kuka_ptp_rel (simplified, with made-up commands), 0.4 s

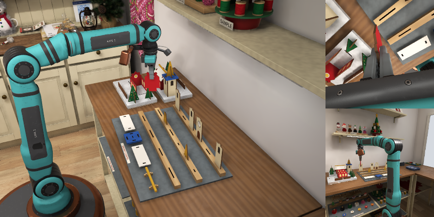R joints 9 -1 93 0 88 -147, 641 -92 217, 1 -1 -100, -67 -74 0, 3. Base. Camera -140 -1181 893, 51 66 -54, 78 -62 -2

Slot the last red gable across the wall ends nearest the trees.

PTP_REL {A1 -8.64, A2 2.24, A3 -2.63, A4 0.34, A5 0.59, A6 -6.07}
GRIP(0.1)
